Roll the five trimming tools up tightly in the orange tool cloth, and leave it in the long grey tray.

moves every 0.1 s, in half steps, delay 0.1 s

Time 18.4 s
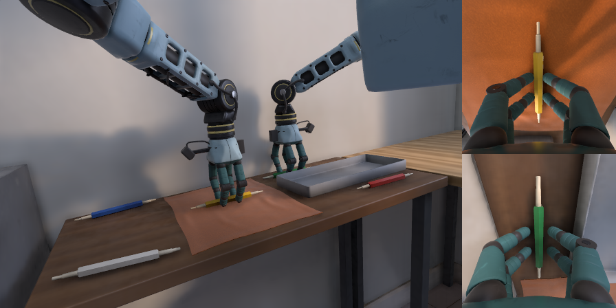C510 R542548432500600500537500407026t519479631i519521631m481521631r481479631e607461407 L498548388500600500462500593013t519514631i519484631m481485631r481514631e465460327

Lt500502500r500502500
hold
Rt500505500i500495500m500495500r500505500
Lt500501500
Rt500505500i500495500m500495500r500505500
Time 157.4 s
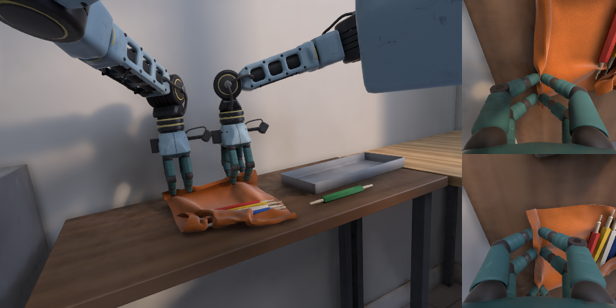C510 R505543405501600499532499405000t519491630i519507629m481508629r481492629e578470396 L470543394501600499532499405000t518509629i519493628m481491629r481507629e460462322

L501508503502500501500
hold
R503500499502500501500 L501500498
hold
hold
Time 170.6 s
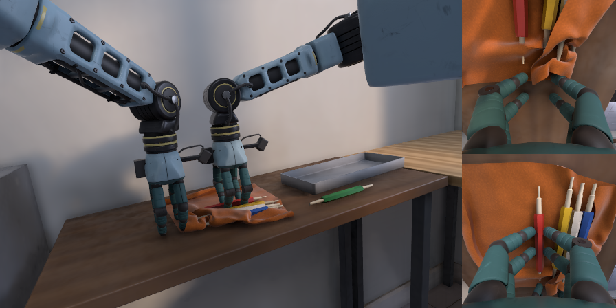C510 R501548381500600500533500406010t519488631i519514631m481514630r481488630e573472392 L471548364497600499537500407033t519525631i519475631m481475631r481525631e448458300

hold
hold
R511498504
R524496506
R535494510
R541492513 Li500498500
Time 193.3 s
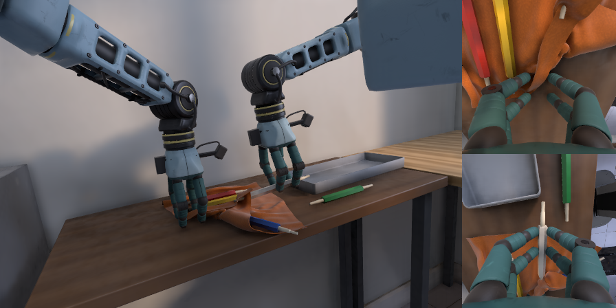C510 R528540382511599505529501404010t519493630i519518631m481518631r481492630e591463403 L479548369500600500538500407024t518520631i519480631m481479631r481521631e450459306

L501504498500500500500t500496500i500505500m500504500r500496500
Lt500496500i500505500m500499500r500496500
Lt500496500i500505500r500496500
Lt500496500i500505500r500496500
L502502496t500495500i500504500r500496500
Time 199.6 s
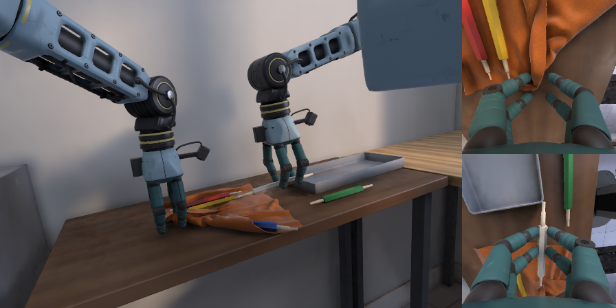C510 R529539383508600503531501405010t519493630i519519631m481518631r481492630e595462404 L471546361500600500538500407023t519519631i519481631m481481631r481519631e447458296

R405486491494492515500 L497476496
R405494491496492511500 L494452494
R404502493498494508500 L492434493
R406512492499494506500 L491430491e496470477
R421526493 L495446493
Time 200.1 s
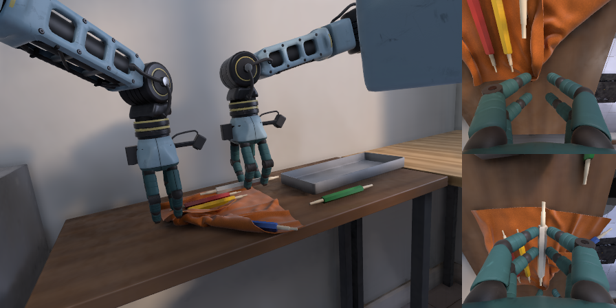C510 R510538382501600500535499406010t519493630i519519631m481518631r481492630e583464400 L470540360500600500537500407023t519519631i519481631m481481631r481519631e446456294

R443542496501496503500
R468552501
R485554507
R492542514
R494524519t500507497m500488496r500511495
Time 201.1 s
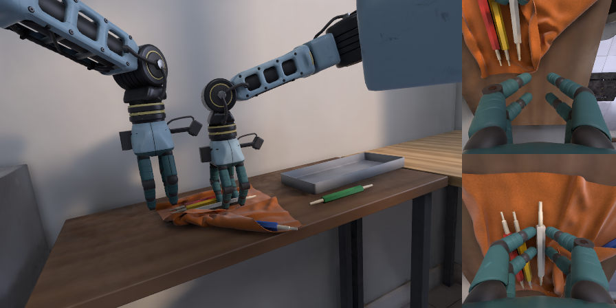C510 R499548384500600500538500407015t519486631i519517631m481517631r481487631e572472392 L469534359500600500538500407023t519519631i519481631m481481631r481519631e446453291

Rt500497500r500496500
Rr500499500
R502494501
R504464502t500501500
R513430505t500498500i500503500m500502500r500498500
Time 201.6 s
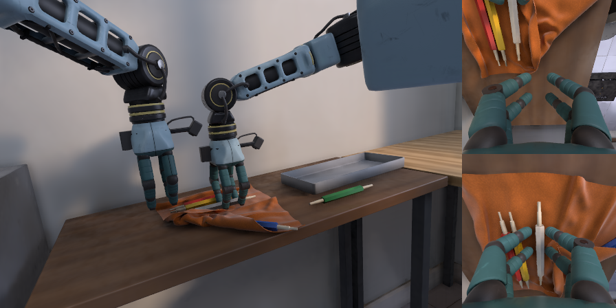C510 R499548384500600500538500407019t519482631i519517631m481518631r481482631e572471392 L469534359500600500538500407023t519519631i519481631m481481631r481519631e446453291

R545416518m500502500
R582426534 L508498502t500506500i500494500m500494500r500507500
R614446546 L534498509t500507500i500493500m500493500
R630460555e624462557 L562496520
R637468557 L586496526r500503500
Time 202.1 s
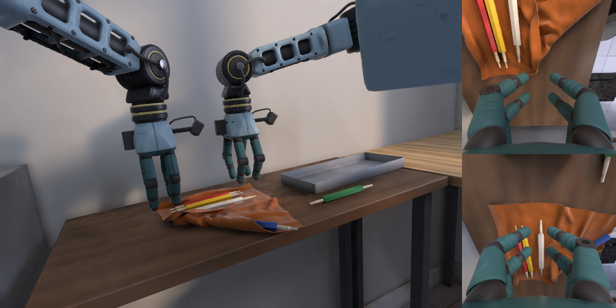C510 R510535389499600501537501407024t519480631i519520631m481520631r481480631e583464399 L471534360500600500538500407033t519525631i519476631m481476631r481524631e446453292

R634474555 L597496530
R600482539 L601496528
R561490522 L599498527e531492572
L572498519e524494552
hold
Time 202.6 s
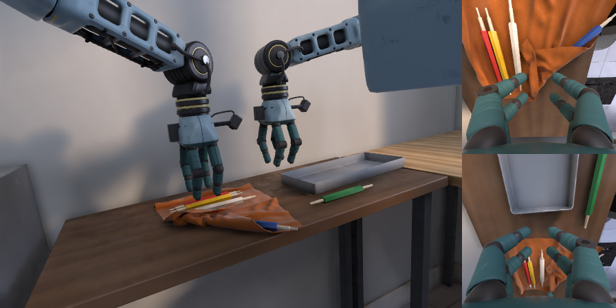C510 R530531398499600500537501407024t519480631i519520631m481520631r481480631e604459406 L489534366499600500538500407036t519526631i519474631m481474631r481526631e450453305

hold
hold
L503498499
R501498498
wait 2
L501500498
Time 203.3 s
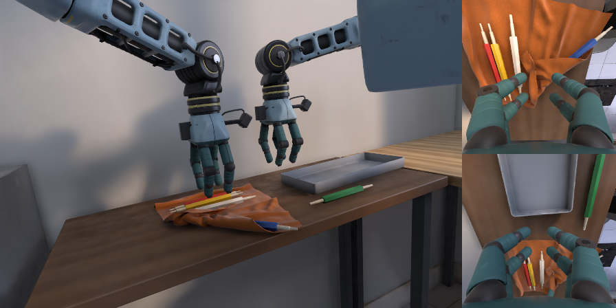C510 R531531398500600500537500407024t519480631i519520631m481520631r481480631e605459406 L493534368500600500538500407036t519526631i519474631m481474631r481526631e452452308

R500498500
hold
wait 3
R501500457500514500500t500502500i500497500m500496499r500504499 L472506494t500495500i500504500m500505500r500495500
R500502416500528500500t500506499i500491498m500489497r500510497 L440512488
R499504381500538500500t500502500i500497500m500495499r500504499 L417518482t500495500i500504500r500495500
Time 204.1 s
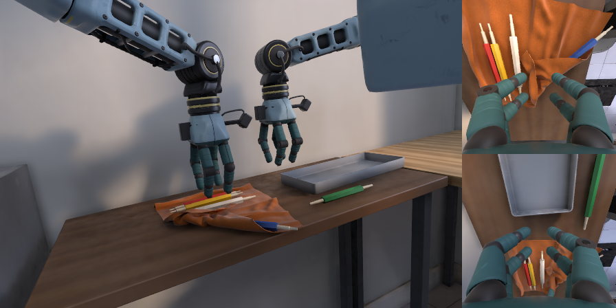C510 R530531398500600500536500407023t519480631i519520631m481519631r481480631e605459406 L492534367500600500537500407035t519526631i519474631m481475631r481525631e452452308

R497504368500544500500t500506498i500491497m500491497r500510497 L409522480t500499500i500501500m500501500r500499500
R491508367500548500500t500498500i500503501m500505501r500496501 L425530484t500495498i500507498m500507498r500493498
R481510369500554500500 L449540488t500499500i500502500m500501500r500499500
R464518375499560502500t500497501 L472546494t500496499i500505499m500505499r500494499
R448522383497568501500 L489546496t500493498i500509497m500510497r500490496
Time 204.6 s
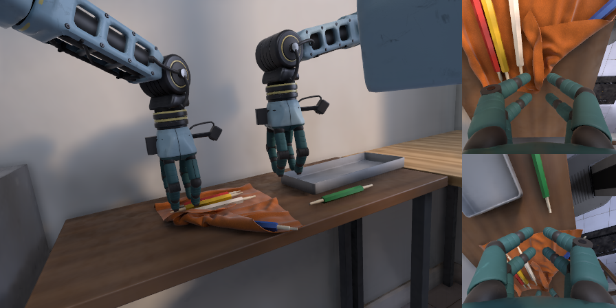C510 R529532374500600501508501400016t519483630i519515630m481515630r481485630e597460405 L477539364500600500538500407022t519519630i519481630m481482630r481518630e448455300

R433526388499572502500 L496544498t500501501i500499501m500499501r500502501
R431526396497570501500 L501542498t500503501
R448520424499552502500 L503530499
R469510456 Lt500496500i500503501m500503501r500497501
R489504483499514502500 L503506499t500496500m500504500
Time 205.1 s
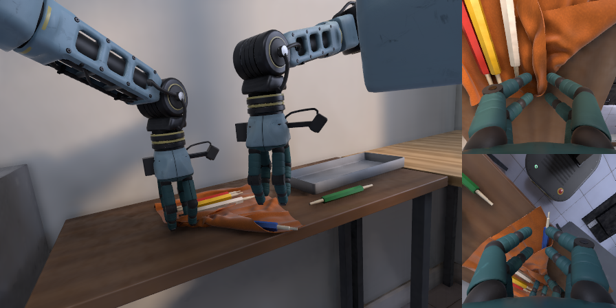C510 R519536354501600500467500405019t519482631i519518631m481518631r481482631e578465397 L475547364500600500538500407021t519519631i519482630m481483631r481518631e448459301

Lt500496500m500504500
Lt500496500i500505500m500505500r500494500
Lt500496500i500505500r500495500
Lt500496500m500504500r500495500
Lt500496500i500505500m500504500r500494500
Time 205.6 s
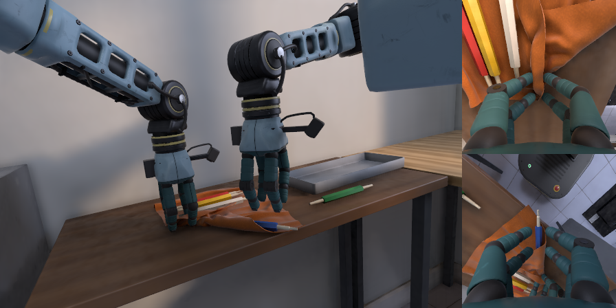C510 R516537350500600500459500409019t519482631i519518631m481518631r481482631e576466395 L475548364500600500538500407010t519513631i519487631m481487631r481512631e448459301

Lt500496500i500505500m500504500r500494500
Lt500496500i500505500m500504500r500494500
Lt500496500i500505500m500505500r500494500
Lt500495500i500506500r500493499
Lt500495500m500506500
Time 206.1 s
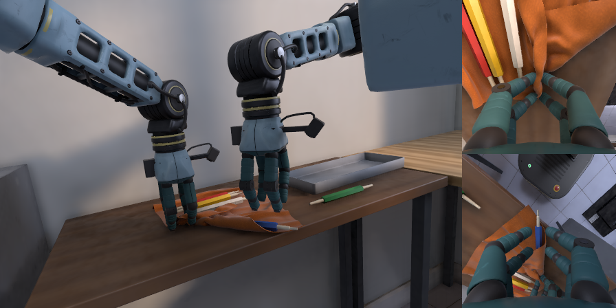C510 R516537350500600500459500409019t519482631i519518631m481518631r481482631e576466395 L475548364500600500538500407002t519509631i519491632m481490632r481507632e448459301

Li500502499m500502499r500496498
Lt500492496i500513494m500513494r500485493
Lt500485492i500523488m500522488r500476487
Lt500481489i500530482m500529483r500469481
hold
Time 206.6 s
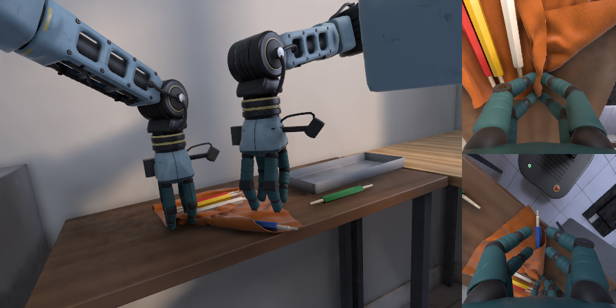C510 R516537350500600500459500409019t519482631i519518631m481518631r481482631e576466395 L475548364500600500538500407000t519507632i519491632m481491632r481507633e448459301

Li500529483
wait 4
R502500501
hold
hold
R501522507
R499542511
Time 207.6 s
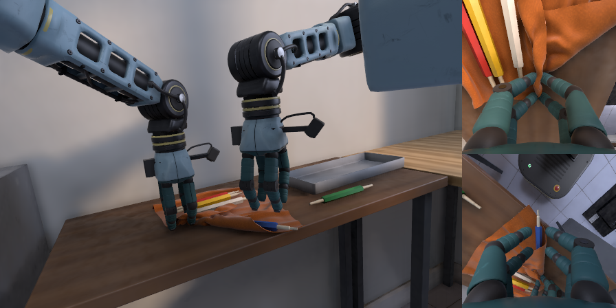C510 R516537351500600500459500409019t519482631i519518631m481518631r481482631e576466395 L475548364500600500538500407000t519507632i519491632m481491632r481506633e448459301

R499552511
R497548505
R494536503e492508493
R489526499e489504492
R487520499e489504492
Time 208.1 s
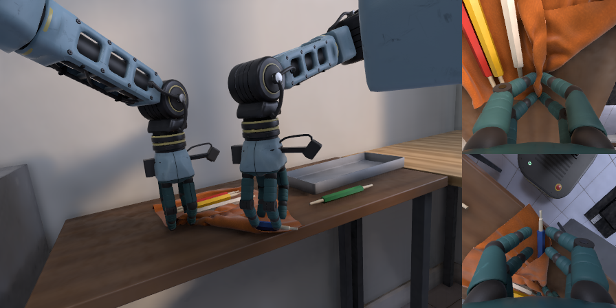C510 R515546352500600500459500409019t519482631i519518631m481518631r481482631e576470394 L475548364500600500538500407000t519507632i519491632m481491632r481506633e448459301

R487516499e488512489
R491512500e492506493
R496506500t500504500i500495500m500496500r500504500e496508495
Re498502499
Rt500504500
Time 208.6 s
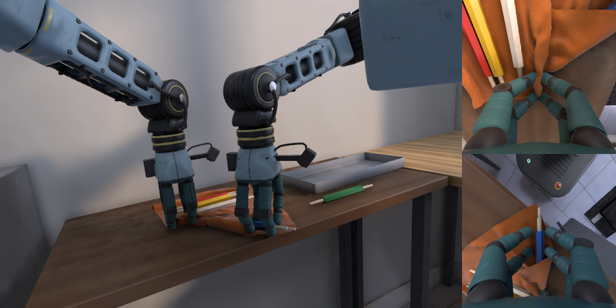C510 R513548352500600500459500409016t519484631i519516631m481516630r481484631e574471393 L475548364500600500538500407000t519507632i519491632m481491632r481506633e448459301

Rt500504500i500495500m500497500r500504500
Rt500499501i500500499m500497501
Rt500501500i500497499m500499500r500502500
Rt500506498i500490496m500492497r500508497
Rt500511496i500483494m500486494r500514494
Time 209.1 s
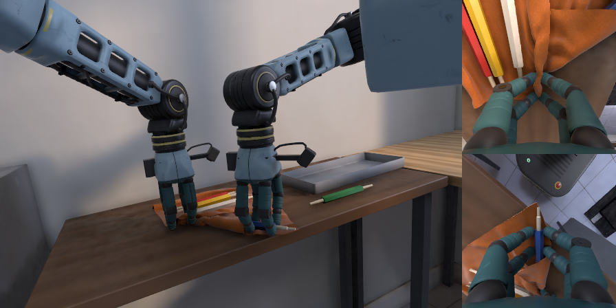C510 R513548352500600500459500409013t519486631i519514631m481514631r481486631e574471393 L475548364500600500538500407000t519507632i519491632m481491632r481506633e448459301

Rt500512495i500482492m500484493r500516492
Rm500485494r500516493
R503502499
R508498498
R512496495
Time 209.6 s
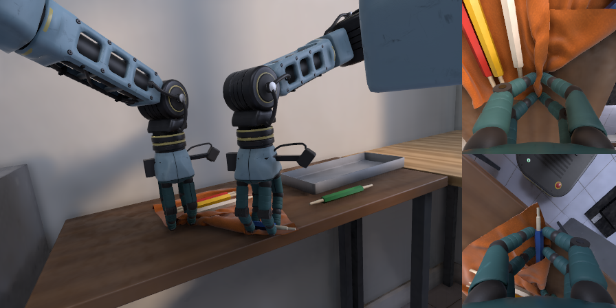C510 R513548352500600500459500409009t519487631i519512631m481513630r481487630e574471393 L475548364500600500538500407000t519507632i519491632m481491632r481506633e448459301

R517496493
R521496491
R521496491
R522498489
R522498489
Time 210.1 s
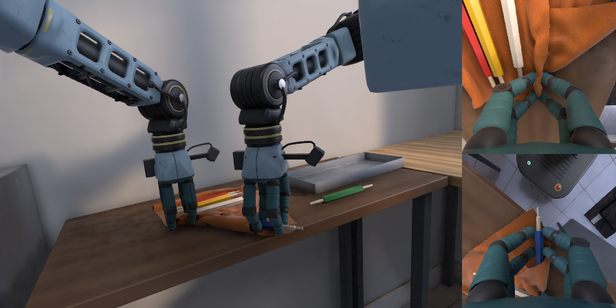C510 R516548351500600500459500409009t519487631i519512631m481513630r481487630e575470394 L475548364500600500538500407000t519507632i519491632m481491632r481506633e448459301

R524498490
R524498490
R521500491
R515500493
hold
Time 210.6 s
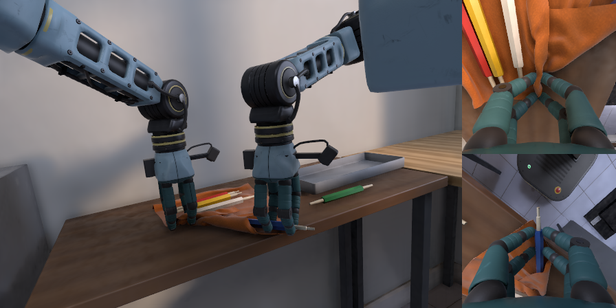C510 R520548349500600500459500409009t519487631i519512631m481513630r481487630e577470395 L475548364500600500538500407000t519507632i519491632m481491632r481506633e448459301

hold
hold
hold
R518498492t500510496i500484493m500486494r500514494 Lt500483491i500526486m500526486r500473484
R537498486500498500500 Lt500485493i500524488m500523488r500475487
R553498486500492500500t500509497i500485494m500487495r500513495 Lt500486493i500522489m500522489r500477488
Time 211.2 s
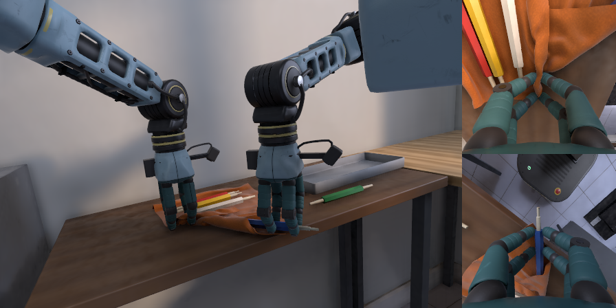C510 R522547348500600500459500409009t519487631i519512631m481513630r481487630e577470395 L475548364500600500538500407000t519507632i519491632m481491632r481506633e448459301

R560498490500486500500 Lt500487494i500521490m500520490r500478489
R561496497500480500500i500486494m500488495 Li500520490r500479489
R562494504500474500500r500513495 Lt500488494i500519491m500519491r500480490
R562484511501466498500
R562470520501460498500 Lt500489495i500518492m500518492r500481491
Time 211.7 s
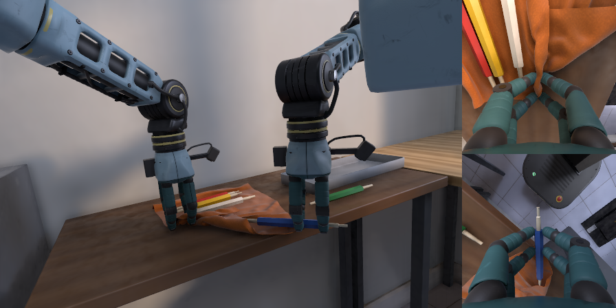C510 R533547347499600500469500405010t519487631i519513631m481513630r481487631e583469399 L475548364500600500538500407000t519508632i519491632m481491632r481506633e448459301

R554450534501454498500 Lt500494496i500512494m500512494r500488493
R546436550501448498500 Lt500504499i500499498m500500498r500502497
R534436576501442498500 Lt500510499i500491499m500491499r500512498
R524444598501434498500 L501498498t500505500i500495500m500496500r500506499
R516452616498430499500 L502472496t500514501i500484501m500485501r500516500
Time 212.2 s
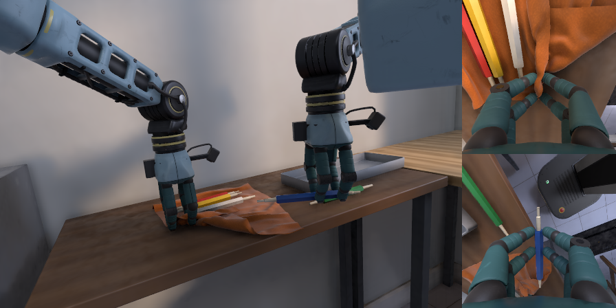C510 R543537356499600500502500400010t519487631i519513631m481513630r481487631e595461404 L475548364500600500538500407007t519513630i519489630m481489630r481511631e448460301

R513460619500432500500e584462509 L504444500t500513500i500485500m500485500r500510500e497470489
R510472590500450500500 L518430505t500509500i500490500m500489500e501464498
R508484552 L534432509t500502500i500497500m500497500r500503500
L550454516t500498500i500501500
L562474520
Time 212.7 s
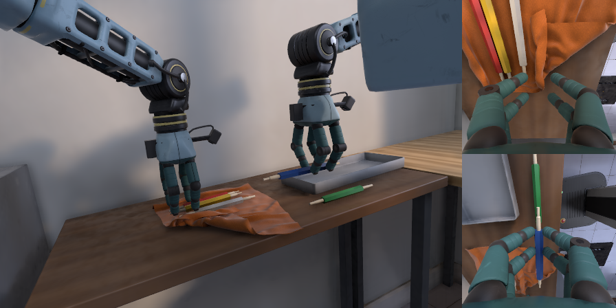C510 R544531374500600499537500407010t519487631i519513631m481513630r481487631e610454407 L478539365500600500538500407033t519525631i519476631m481476631r481523631e448455300

L569492524t500499500
L570500522
L554500518
hold
hold
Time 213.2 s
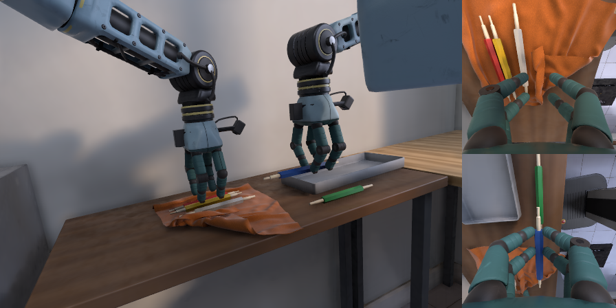C510 R544531375500600500537500407010t519487631i519513631m481513630r481487631e610454407 L489537369500600500538500407030t519523631i519476631m481476631r481523631e452454309

hold
L501500498
hold
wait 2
R511500504t500510496i500484493m500486494r500515494 L531510510504500489500t500498499i500504499m500504499r500497499
R522500510i500483493r500515493 L557520520509500480500t500495499i500509498m500509498r500491498
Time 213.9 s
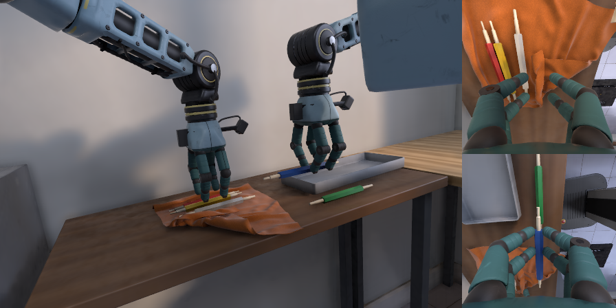C510 R544531375500600500537500407010t519487631i519513631m481513630r481487631e610454407 L491537370500600500538500407030t519523631i519476631m481477631r481523631e452454310

R533498516 L565534522511500476500t500499500i500503499m500503499r500497499
R536498517m500485494 L556542519509500480500i500499501m500498501r500502501
R527498513 L534548512t500502501i500496501m500496501
L518546505
R506500501 L506534501
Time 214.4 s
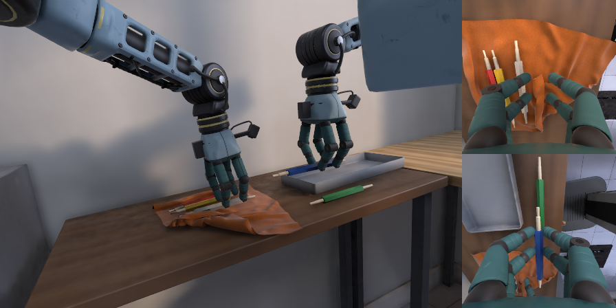C510 R549531377499600500537500407009t519487631i519512631m481513630r481487631e617454407 L500542374511599504538500407025t519521631i519480630m481480631r481520630e454460313

Lt500495500i500504500m500505500r500495500
Lm500505500
L501502498t500495500m500505500
Lt500495500i500504500m500505500r500495500
Lt500495500i500504500m500505500r500495500
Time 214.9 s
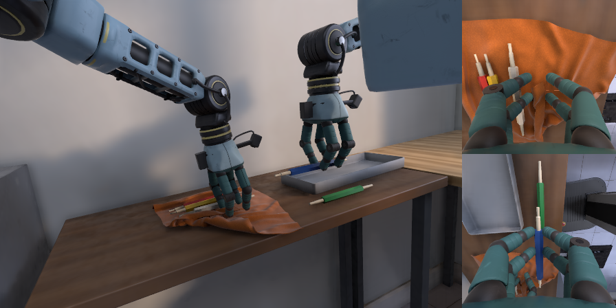C510 R550531378500600500537500407009t519487631i519512631m481513630r481487631e617454407 L501547374513599505538500407019t519517631i519482631m481482631r481518631e454462314

Lt500495500i500504500m500505500r500495500
Lt500495500i500504500m500505500r500495500
Lt500495500i500504500m500505500r500495500
Lt500495500i500504500m500505500r500495500
Lt500495500i500504500m500505500r500495500
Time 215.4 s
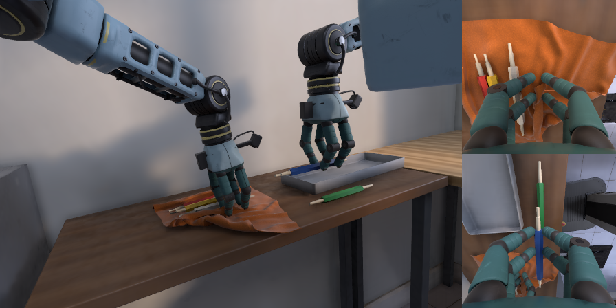C510 R550531378500600500537500407009t519487631i519512631m481513630r481487631e617454407 L501547374513599505538500407006t519510631i519487631m481489631r481512631e454462314

Lt500495500i500504500m500505500r500495500
Lt500495500i500504500m500506500r500494500
Lt500495500i500505500m500506499r500499499
Li500499500m500507499r500499499
L499500497t500496498i500505498m500507497r500493497
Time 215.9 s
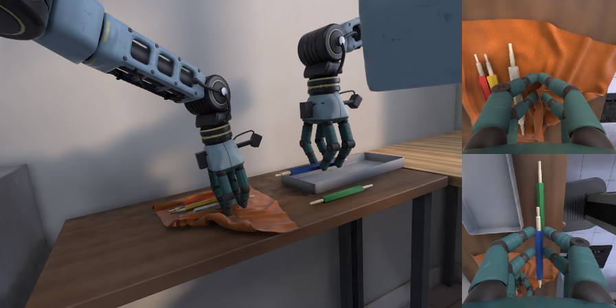C510 R550531378500600500537500407009t519487631i519512631m481513630r481487631e617454407 L501547374513599505538500407000t519504632i519491632m481492632r481510632e454462314

L497488494t500492496i500512495m500513494r500486495e496486495
L493474487t500489494i500518492m500518491r500480492
L487460482t500489494i500519491m500519490r500479491
L484454475499500502500
L476454469498500504500
